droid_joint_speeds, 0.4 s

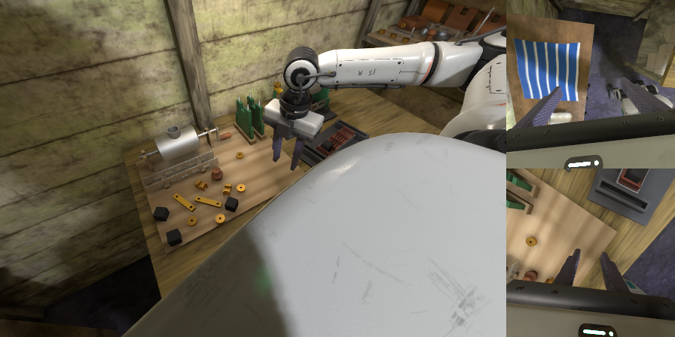R joints 85 89 -94 122 -95 83 114, 334 -403 90, 0 0 -100, -99 -16 0, 45. L joints -34 128 37 86 121 -89 19, 466 397 295, 0 0 -100, 0 -100 0, 128. Torso joints 385. Base. Head -46 50. Camera 123 -55 529, 45 -46 -77, -72 -70 0

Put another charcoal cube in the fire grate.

[0.23, -0.64, -0.28, 0.14, -0.03, -0.05, 0.47, 0.65, 0.00, 0.00, 0.00, 0.00, 0.00, 0.00, 0.00, 0.00, -0.002, 0.000, 0.000, 0.000, 0.00, 0.00]
